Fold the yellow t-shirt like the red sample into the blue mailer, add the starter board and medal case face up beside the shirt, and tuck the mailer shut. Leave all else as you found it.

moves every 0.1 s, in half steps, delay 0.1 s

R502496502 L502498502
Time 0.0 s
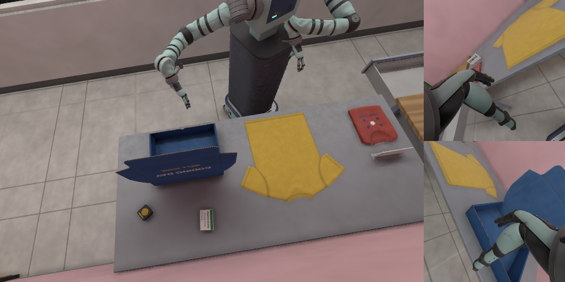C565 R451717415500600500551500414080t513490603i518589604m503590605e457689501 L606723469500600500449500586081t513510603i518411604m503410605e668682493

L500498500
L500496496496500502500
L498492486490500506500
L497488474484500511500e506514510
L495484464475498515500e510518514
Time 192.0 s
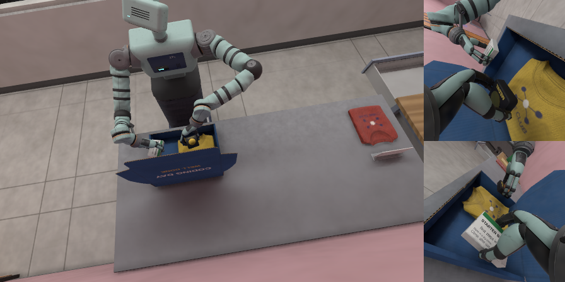C565 R411738356500600500599500488060t512506605i518579606m504579605e360736407 L459732361512593465595500532055t513497605i518430605m504429605e536676422

R526510509498472500500
R522508509498478500500
R516506509500482500500 L498496502500502500500
R512502504500486500500
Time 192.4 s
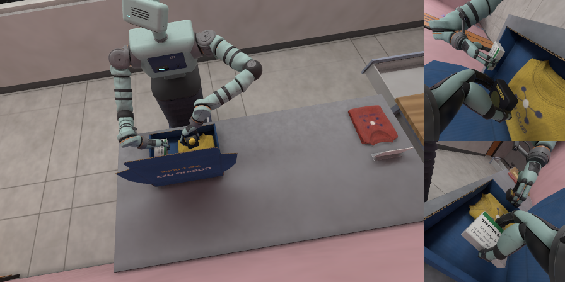C565 R417741357500600500600500508060t513506605i518579606m504579605e364735406 L459732361512593465595500532055t513497605i518430605m504429605e536676422

R506500502
hold
hold
hold
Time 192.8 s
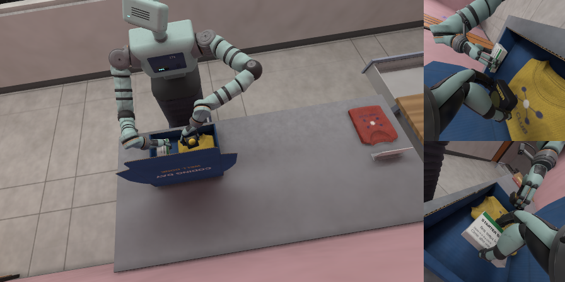C565 R419742357500600500599500515060t513506605i518579606m504579605e365735405 L459732361512593465595500532055t513497605i518430605m504429605e536676422

hold
hold
R498496502
hold
hold
R498498504
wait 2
R500504502
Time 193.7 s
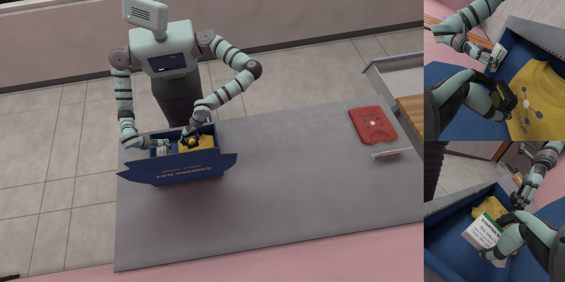C565 R418742358500600500599500515060t513506605i518579606m504579605e365735406 L459732361512593465595500532055t513497605i518430605m504429605e536676422

R500512502
R500522502
R500530502e518518515
R500536502e521520517
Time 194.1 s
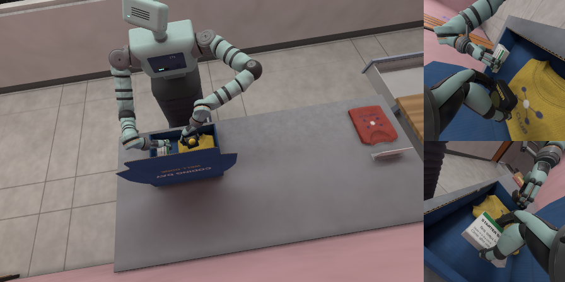C565 R418745357500600500599500514060t513506605i518579606m504579605e366737407 L459732361512593465595500532055t513497605i518430605m504429605e536676422

R498538502e517520519
R498540504e515518519
R500540504
R500538502e504512512
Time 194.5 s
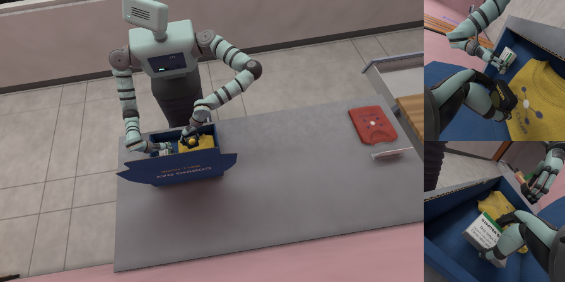C565 R418754357500600500599500515060t513506605i518579606m504579605e369741411 L459732361512593465595500532055t513497605i518430605m504429605e536676422

R500532502e494506506
R498526502e494504504
R498516502
R500506502
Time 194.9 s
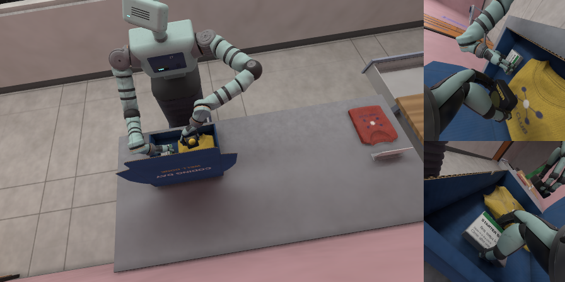C565 R418762357500600500599500515060t513506605i518579606m504579605e369743414 L459732361512593465595500532055t513497605i518430605m504429605e536676422

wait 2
Rt501513499i500493500m500495500
Rt500504500i500498500m500498500
Rt500499500i500501500m500501500
Rt500499500m500501500
Rt500498500i500502501m500502500
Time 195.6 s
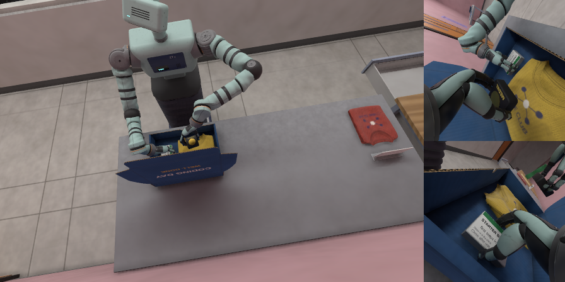C565 R418763357500600500599500515063t513505604i518580606m504580605e369744414 L459732361512593465595500532055t513497605i518430605m504429605e536676422

Rt500498500i500502500m500503500
Rt500494500i500504500m500505500
Rt500492500i500504499m500503500
R498498502t500493500i500506498m500501500
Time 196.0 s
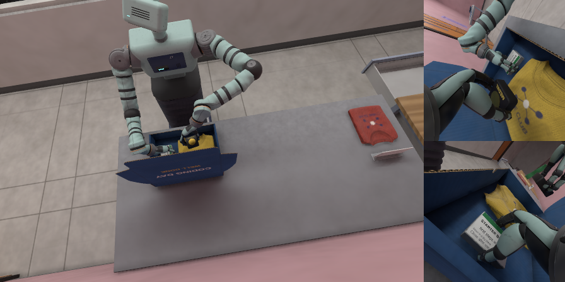C565 R418763357500600500599500515070t513501604i518583606m504584606e369744414 L459732361512593465595500532055t513497605i518430605m504429605e536676422

Rt500497500m500498500
Ri500501500
Ri500499500
Ri500497500
Ri500496500
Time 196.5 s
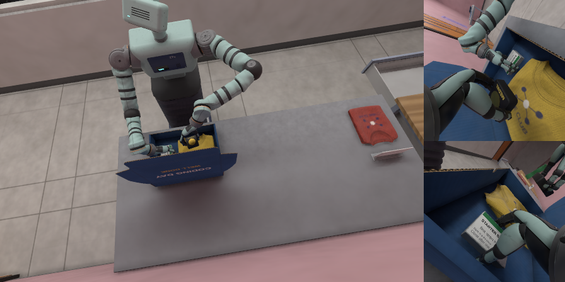C565 R418764357500600500599500515076t513496605i518586605m504583606e369744414 L459732361512593465595500531055t513497605i518430605m504429605e536676422

hold
R500494502
R500484502
R498472502
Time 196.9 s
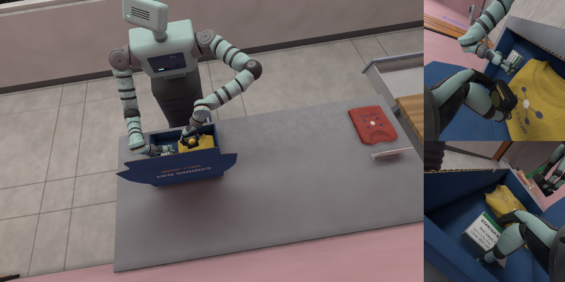C565 R418763357500600500599500514073t513496605i518582605m504583606e369744414 L459732361512593465595500532055t513497605i518430605m504429605e536676422

R498456502
R498444504
R498438502
R496434502t500503500i500497500m500498500e491470474
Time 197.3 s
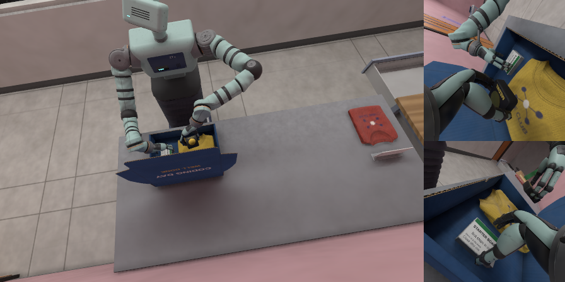C565 R418753358500600500599500514073t513496605i518582605m504583606e366741411 L459732361512593465595500531055t513497605i518430605m504429605e536676422

R492432502500508498500t500508500i500491500m500492500e489474478
R488436500500516496500t500512500i500488500m500489500
R482438499500522496500t500511500i500488500m500489500
R476440497500524496500t500511500i500488500m500488500
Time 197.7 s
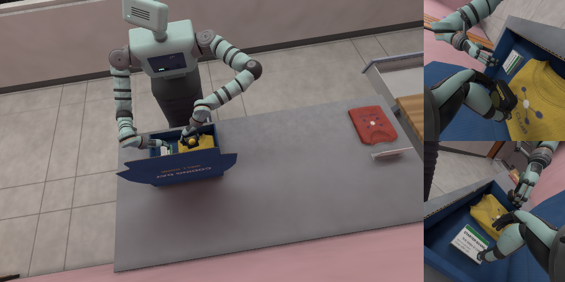C565 R416740357502600499600498506056t513505605i518573605m504574606e362735406 L459732361512593465595500531055t513497605i518430605m504429605e536676422

R474442497500524496500t500511500i500490500m500488500
R474444497500524496500t500509500i500495500m500495500e478482491
R480444497500524496500t500503500i500497500m500495500e484482491
R488444500500526496500t500503500i500498500e486478490
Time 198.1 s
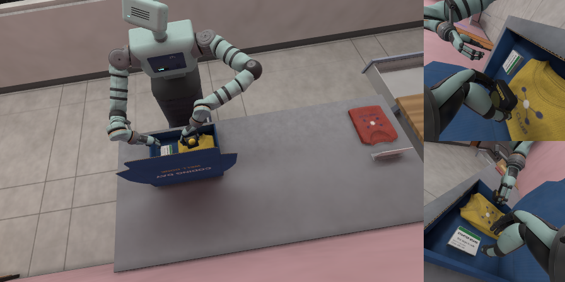C565 R411727356504600499599496488034t513516605i518562605m504563606e356731404 L459732361512593465595500531055t513497605i518430605m504429605e536676422

R494446498500526496500t500503499i500496499m500497499e490478488
R500446498498524496500t500501500i500499500m500499500e494478486
R502446496498524496500e496476486 L494498496
R502448492498524496500e498474486 L486496486498502500500
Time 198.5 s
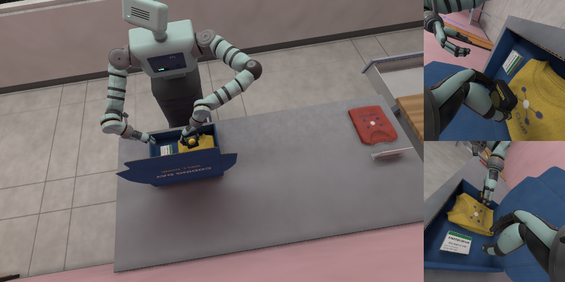C565 R410716355507600497595493469029t513518604i518560605m504561605e353726401 L458732361512593465595500532055t513497605i518430605m504429605e536676422

R500450490498524496500e500474486 L479498477498504500500
R502450490498524496500e503474484 L473498471500504500500
R504450490498524496500e505472484 L467498467500506500500
R502448488496526496500e505470484 L465500463500506500500
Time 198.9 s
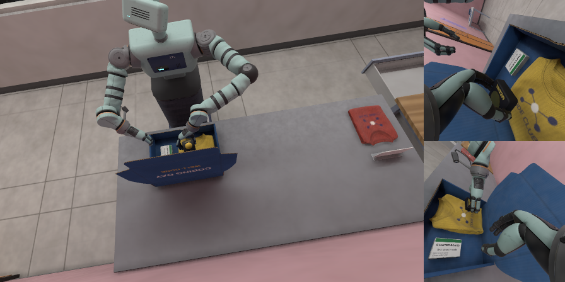C565 R411705352509599495587490452030t513518605i518560605m504561606e352720398 L453732355511593464596500529055t513497605i518430605m504429605e531677418

R502446486496526496500e507468484 L463500465498506500500
R504448486496524496500e509466484 L463500467498506500500
R506448488496524496500e509464484 L463502467498506500500
R506448488498524496500e510464486 L461504469498506500500
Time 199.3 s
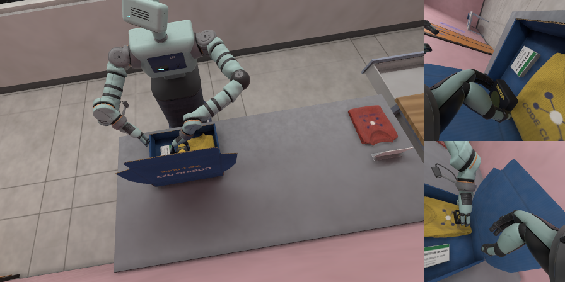C565 R412695349511599491576486437030t513518605i518560605m504561606e353712395 L445733346509593464597500524055t513497605i518430605m504429605e522680412

R506448488498524498500e512462486 L461504473498506500500
R508446488496524498500 L461504475498506502500
R510444490494526498500 L461508477500504502500
R512442490494526498500 L461512477500504500500
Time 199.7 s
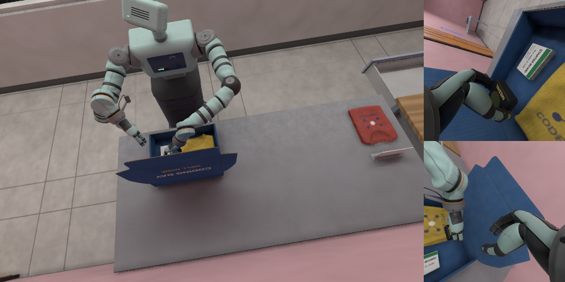C565 R413683345511599487563483424030t513518605i518560605m504561606e354702392 L436735340507593464598500519055t513497605i518430605m504429605e511684408

R514440488494524498500 L459516479498504500500
R518440489496524498500e530454489 L459520481498504500500
R520442489496524496500e536454489 L463520483498504500500
R520444487494524498500e534454493 L468520487
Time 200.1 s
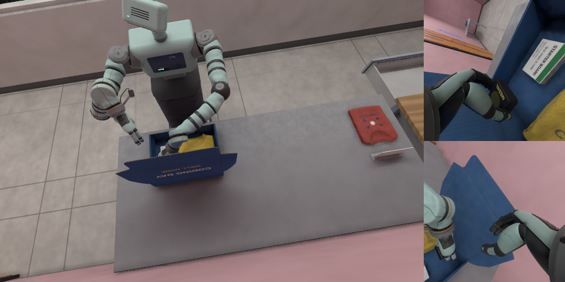C565 R416671342509598482547480414030t513518605i518560605m504561606e358691389 L427739334506593464599500516055t513497605i518430605m504429605e499689405

R523446485494524498500e536454495 L474516491498502500500
R523448483494524498500e538458497 L480510495
R525452475494524498500
R527454467494522500500
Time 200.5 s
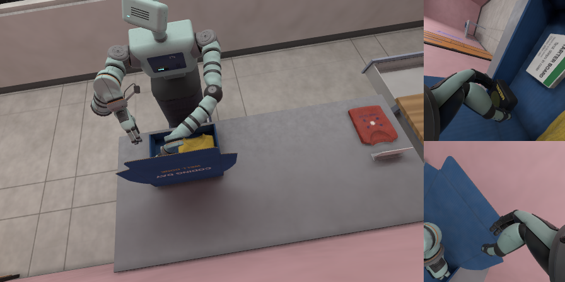C565 R421660337507597478530477407030t513518605i518560605m504561606e366680388 L422743332506593463599500515055t513497605i518430605m504429605e490692404

R529458457496520500500 L502496502
R528466449496518500500
R520480449496512500500
R512494452496506500500
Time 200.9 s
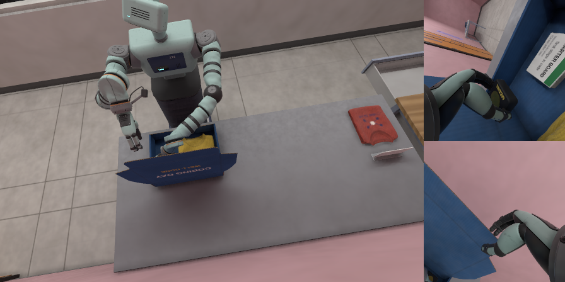C565 R427652326504597476516475404030t513518605i518560605m504561606e377669389 L422743331506593463599500515055t513497605i518430605m504429605e490692404

R505502462
R503506474
R502504488
R502500498
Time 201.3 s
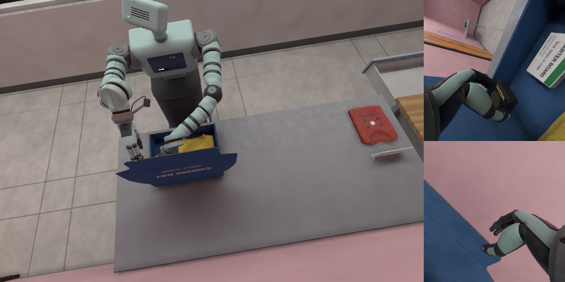C565 R428653318503597475514475404030t513518605i518560605m504561606e382664391 L422743331506593463599500515055t513497605i518430605m504429605e490692404

hold
hold
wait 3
R502498506
hold
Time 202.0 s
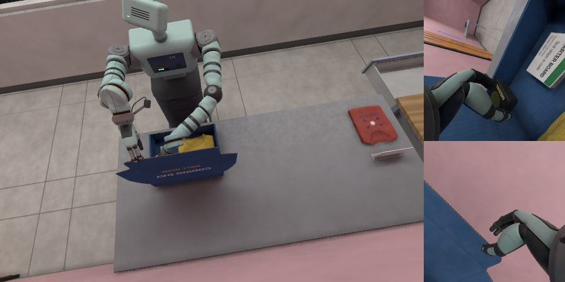C565 R428653318504597474514474405030t513518605i518560605m504561606e382665391 L422743331506593463599500515055t513497605i518430605m504429605e490692404

hold
hold
L502504504
L502512504
L500520504
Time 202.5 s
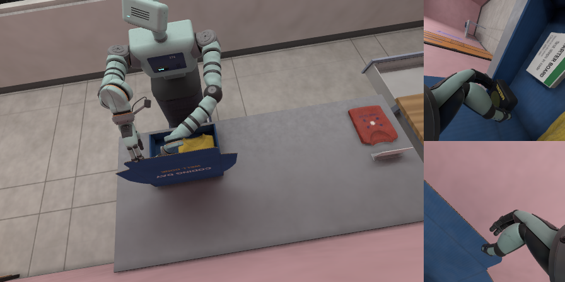C565 R428653318504597474514474405030t513518605i518560605m504561606e382665391 L422744331506593463599500515055t513497605i518430605m504429605e490693404

L500526504
L500532504
L500536504
L500538504
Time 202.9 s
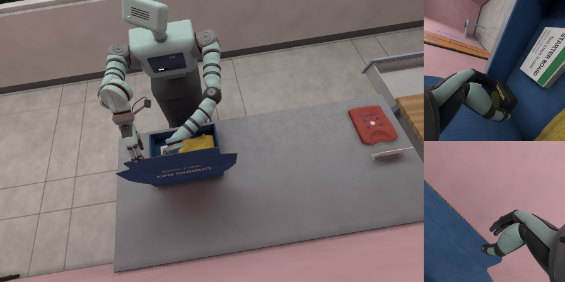C565 R428653318504597474514474405030t513518605i518560605m504561606e382665391 L422750331506593463599500515055t513497605i518430605m504429605e489697405

L502538504
L502534506
L502530504
L500522504
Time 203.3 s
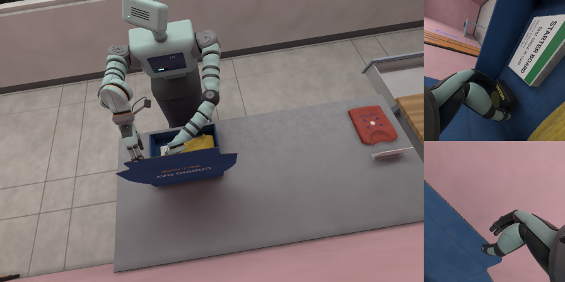C565 R428653318504597474514474405030t513518605i518560605m504561606e382665391 L422759332506593463599500515055t513497605i518430605m504429605e486703406

L500514506
L502504504
hold
hold
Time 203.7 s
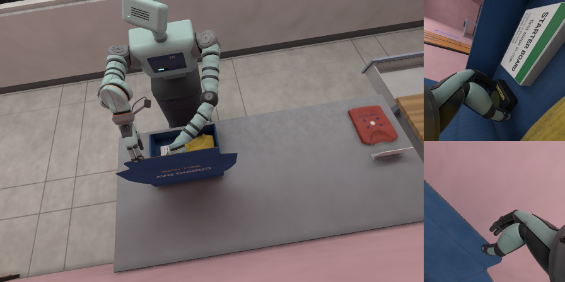C565 R428653318504597474514474405030t513518605i518560605m504561606e382665391 L422763332506593463599500515055t513497605i518430605m504429605e485705407

R500498504 Lt501487500i499509499m500504500
Lt500496500i500503500m500501500
Lt500501500i500499500m500499500
Lt500501500i500499500m500499500
Lt500502500i500498500m500498500
Lt500502500i500498500m500497500
Lt500505500i500493500m500493500
Lt500503500i500492500m500493500
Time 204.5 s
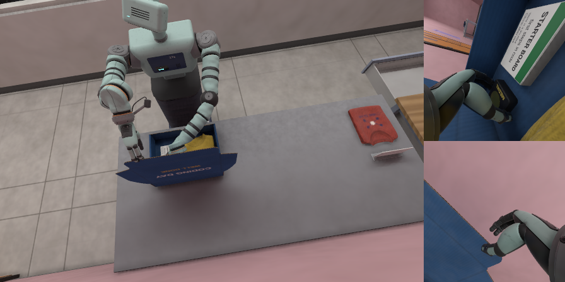C565 R428653318504597474514474405030t513518605i518560605m504561606e382665391 L422763332506593463599500515062t513501604i518427605m504426605e485705407

Lt500501500i500494500
Lt500498500
hold
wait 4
L502496506
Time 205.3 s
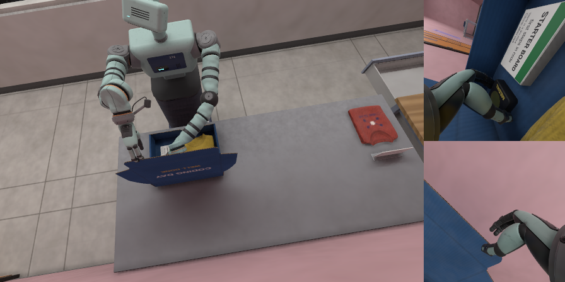C565 R428653318504597474514474405030t513518605i518560605m504561606e382665391 L422763332506593463599500515069t513501604i518420605m504420605e485705407

hold
L502496504
hold
L502494504
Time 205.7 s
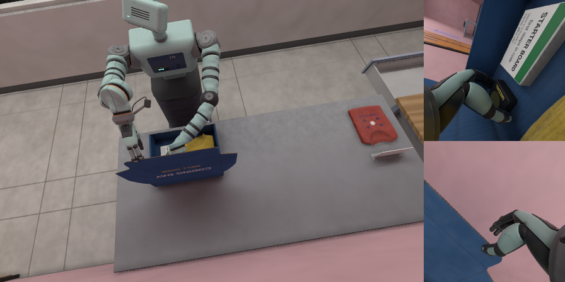C565 R428653318504597474514474405030t513518605i518560605m504561606e382665391 L422763332506593463599500515069t513501604i518420605m504420605e485705407

L500480504e500488498
L500462504e506476494
L502444506e514470492
L502432506500500502500e516464493
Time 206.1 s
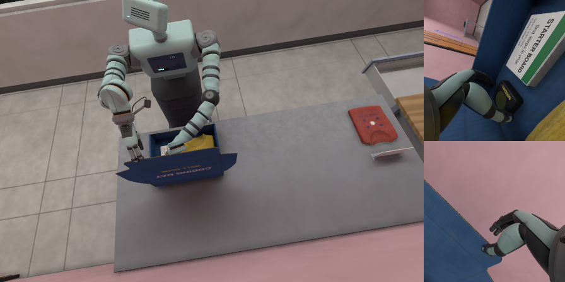C565 R428653318504597474515474405030t513518605i518560605m504561606e382665391 L422758332506593463599500515069t513501604i518420605m504420605e486702406

L502430508502498504500
L506432508504494508500t500497500i500503500m500503500
L522440513510490514500t500491500i500508500m500508500
L537446519513486518500t500488500i500512500m500512500
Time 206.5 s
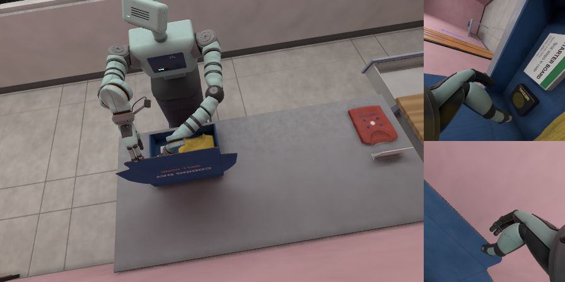C565 R428653318504597474514474405030t513518605i518560605m504561606e382665391 L423744333503594465598504518066t513500604i518421605m504421605e492694404

L553450522513484520500t500488500i500512500m500512500
L563456526513484522500t500489500i500512500m500512500
L571460528513484522500t500498500i500501500m500501500
L573462526515482523500t500493499i500504499m500502499e579490527
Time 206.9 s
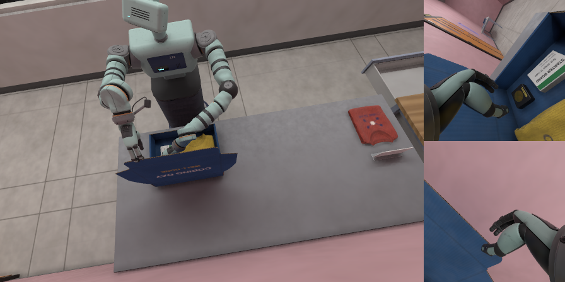C565 R428653318504597474515474405030t513518605i518560605m504561606e382665391 L434734338492596474594517531038t513486605i518436605m504435605e508690407

L567466522515482521500t500499500i500503500m500504500
L561468520515484521500t500497500m500505500
L557470518513484522500t500497500i500502500m500501500
L557472518513484522500t501490498i500506499m500502499
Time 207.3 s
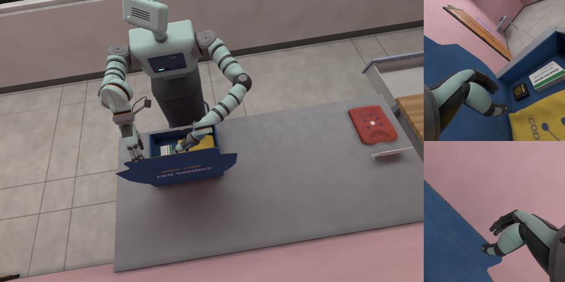C565 R428653318504597474515474405030t513518605i518560605m504561606e382665391 L448727342479596482585527545033t513484604i518439605m504439605e525687413

L556474516515484521500t500499500i500501500m500501500
L556474516515484521500t500495499i500504499m500504499
L556476516513482522500t499504501i500498501m500500501
L554478516513484522500
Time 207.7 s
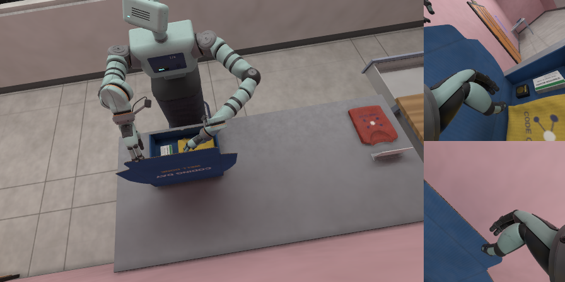C565 R429653318504597474515474405030t513518605i518560605m504561606e382665391 L461722346465593488573535558025t513479604i517442605m504440605e536688421

L554478514513484520500
L554478514513484520500i500499500e531500533
L552478514513484520500
L550480514513484520500
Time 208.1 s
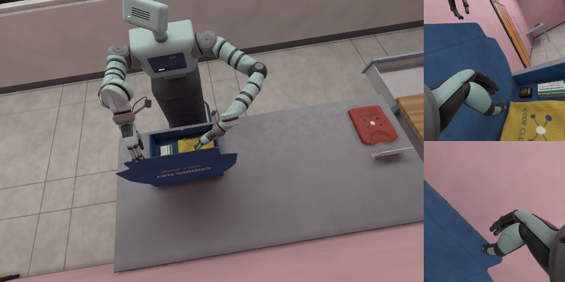C565 R429653318504597474515474405030t513518605i518560605m504561606e382665391 L473717349452587491559540571030t512482604i518440606m504439606e544688430

L550482512513482522500
L548482510513482522500
L546480510513484520500
L546482510513484520500
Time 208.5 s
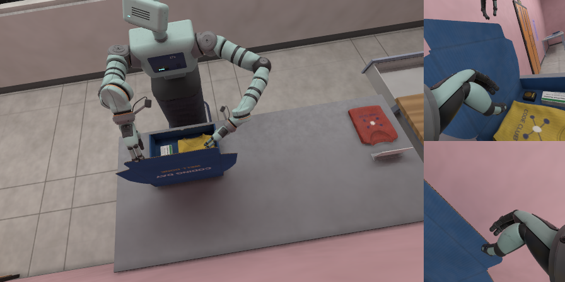C565 R429653318503597474515474405030t513518605i518560605m504561606e382665391 L483714351439579493542540581030t512482604i518440605m504439606e551689438

L546484508513484520500e513518524
L546482506513484520500e511524522
L546484504513482522500e511522524
L544486503511482520500e509520520
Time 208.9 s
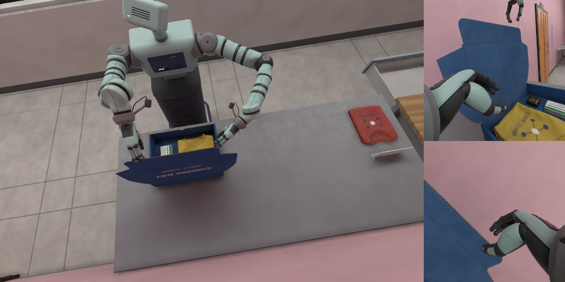C565 R429653318503597474515474405030t513518605i518560605m504561606e382665391 L494710352428569492525537590030t512482604i518440605m504439606e554691445

L544484501511484520500e507520520
L542484499513484522500e504520514
L540486499513484520500e504520514
L538488499513484520500e502520508
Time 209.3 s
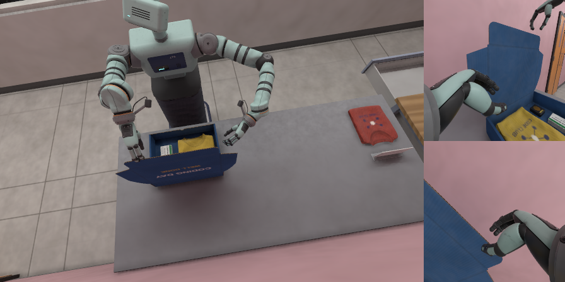C565 R429653318503597474515474405030t513518605i518560605m504561606e382665391 L504707352419557488507530595030t512482604i518440605m504439606e557695450

L536488495513482520500e502518508
L534486493513482520500e500514506
R496502502 L530486493511484520500e500512506
R496506498502500500500 L528486493511484522500e498514502
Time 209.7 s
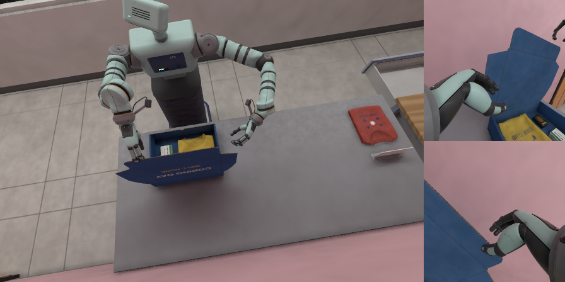C565 R429653318504597474515474405030t513518605i518560605m504561606e382665391 L512704350413546482491520597030t512482604i518440605m504439606e558698453

R498512496 L524486487513482522500e496514496
R498514496504500500500 L525486477513482520500e492508486
R498520494504500500500 L523488467513482520500e491500478
R498520496504500500500t500503500i500497500m500496500 L517488461511484518500
